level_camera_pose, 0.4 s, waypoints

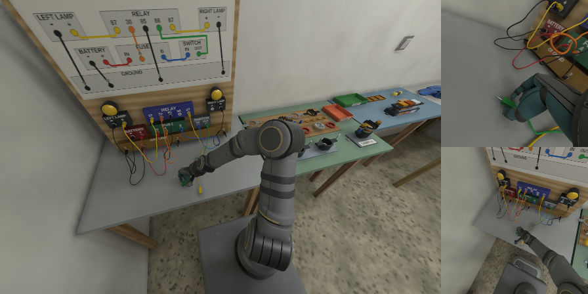R -176 657 359, -17 96 -22, -77 0 64, 13, tips 12 21 104, 13 57 105, 5 36 62. Base. Head -15 48. Camera 669, 0 74 67, 100 0 0
R456664340483596478423500564013t500500500i500500500m500500500 B500500500 E500500

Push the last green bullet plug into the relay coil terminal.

R456665340462580454423500563014t501500501i500501501m500500501
